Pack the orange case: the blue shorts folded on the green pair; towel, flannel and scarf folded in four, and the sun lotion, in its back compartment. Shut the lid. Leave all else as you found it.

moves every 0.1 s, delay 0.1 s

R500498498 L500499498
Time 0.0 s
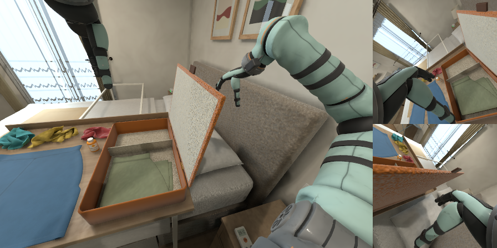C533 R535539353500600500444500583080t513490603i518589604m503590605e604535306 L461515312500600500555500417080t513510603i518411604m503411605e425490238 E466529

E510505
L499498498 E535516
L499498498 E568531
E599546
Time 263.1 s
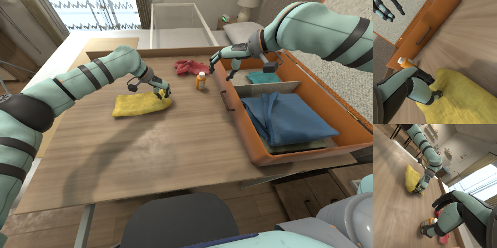C557 R530564344488598515412482544047t513509605i518570605m503569606e614529284 L474600353495600503402496480001t513466603i517453605m503452605e411555290 E491546

L491469496503500492500
L487469496503500491500
L482472495503499490500
L478476494503499490500
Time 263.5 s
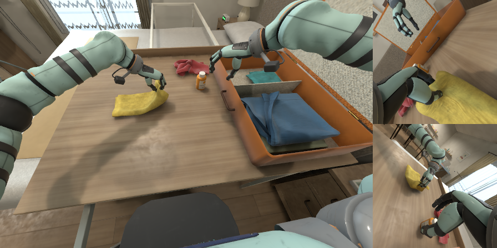C557 R530563344488598516412482544047t513509605i518570605m503569606e614529284 L471589352506600507402508480000t513465603i517453605m503452605e404552287 E491546

L475481494503500490500i500510497
L472487493502501490500
L469493493502500489500m500505498
L468500493503500488500i499510496m500505498
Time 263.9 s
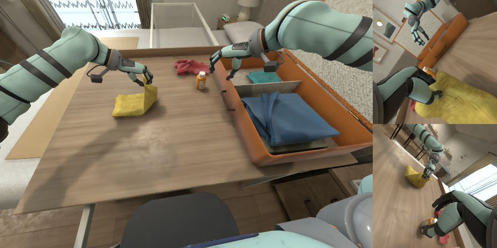C557 R530563344488598515412482544047t513509605i518570605m503569606e615529284 L458582349524596512405526480000t514466603i518453605m503453605e392555278 E491546

L469506493503500488500t501488496
L470510493503500488500t501488495
L471513493503500488500m501505498
L473516493503500488500t501488495i499511496e496528483
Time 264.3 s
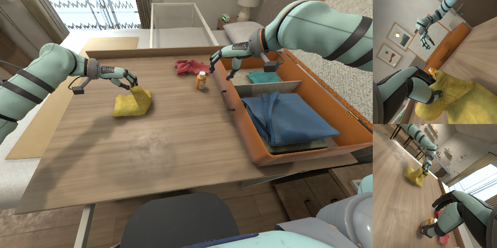C557 R530563344488598515412482544047t513509605i518570605m503569606e615529284 L447585347539591516411542482000t514465603i518453605m503454605e386562271 E491546

L476519494503500488500e502534486
L479522495502500489500e509537489
L482523495502500491500e512533493
L488518496501500493500e510523495
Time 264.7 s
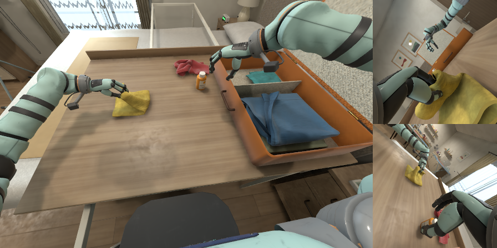C557 R530564344488598516412482544047t513509605i518570605m503569606e615529284 L436595345555581520421559484000t514465603i519454605m504454605e387580263 E491546

L494512497501500496500e508514499
hold
L500499499
hold
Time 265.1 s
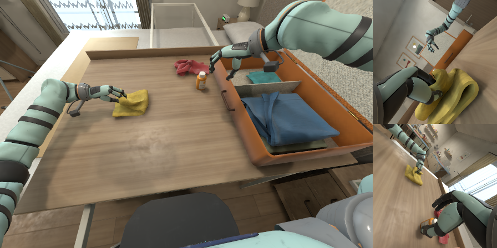C557 R530564344488598516412482544047t513509605i518570605m503569606e615529284 L434599344558579521423562485000t514465603i519454605m504454605e389583262 E491546

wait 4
L501499499
hold
hold
L500498499
L500497499t500491496i498508496m500503498e504502503
L499497499499500501500t500498499i499502498m500500499e503501503
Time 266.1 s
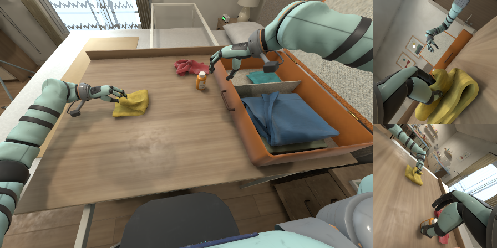C557 R530564344488598515412482544047t513509605i518570605m503569606e615529284 L435599345558579521423561484000t514465603i519454605m504454605e389583262 E491546

L499497499499500502500t499505501i499497500m500496500
L498497499t500509501i500494500m500493500
L498497498500500501500t500508502
L497497498500500502500t500508501i500493500m500493500
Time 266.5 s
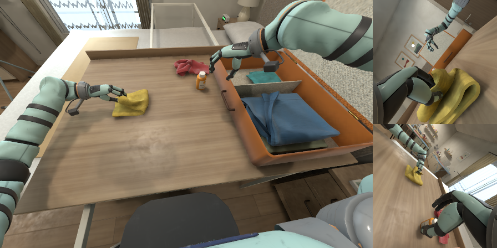C557 R530563344488598515412482544047t513509605i518570605m503569606e615529284 L434598345557580520421560484006t513469604i518451605m504450605e389583262 E491546

L496497498500500503500t500504500i500497500m500497500
L496497497499500503500t500506500i500495500m500495500
L495497497499500503500t500502500i500498500m500498500
L493498497500500503500t500506500i500494500m500494500
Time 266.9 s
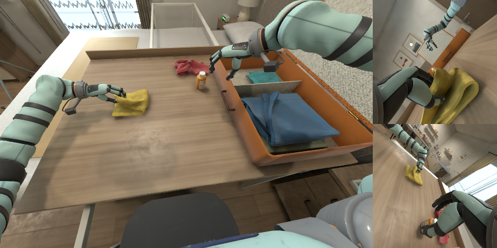C557 R530563344488598516412482544047t513509605i518570605m503569606e615529284 L432597344554582520419557483020t513477604i518444605m504444605e388581262 E491546

L491498497500500504500t500503500i500498500m500498500
L487498496499500505500t500504500i500496500m500496500
L482498495498500506500
L479498495499500507500t500502500
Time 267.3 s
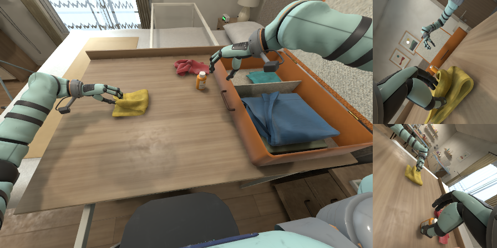C557 R530563344488598515412482544047t513509605i518570605m503569606e615529284 L427597343548586519415551483030t513482604i518439605m504439605e385578261 E491546

L479498495499500507500t500502500i500499500
L479498495498500508500
L480495495498500509500i500499500m500499500
L485489495498500510500
